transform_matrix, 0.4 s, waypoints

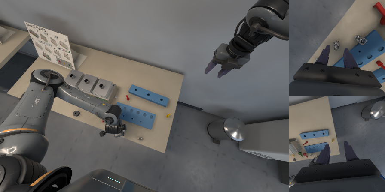R 570 -180 459, 1 0 -100, -2 -100 0, 46. L 218 186 78, 0 0 -100, 87 50 0, 45. Base. Head 19 69. Camera 213 18 867, 34 12 -93, 32 -95 0
right matrix: 1.000 -0.017 0.005 0.570 -0.017 -1.000 0.002 -0.180 0.005 -0.002 -1.000 0.459; gripper: 0.046
left matrix: -0.499 0.867 0.001 0.218 0.867 0.499 -0.002 0.186 -0.002 0.000 -1.000 0.078; gripper: 0.045
base: 0.000 0.000 0.000
head: 0.330 1.198

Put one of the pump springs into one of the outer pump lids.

left matrix: -0.499 0.867 -0.002 0.219 0.867 0.499 0.006 0.185 0.006 0.002 -1.000 0.044; gripper: 0.035
head: 0.329 1.195
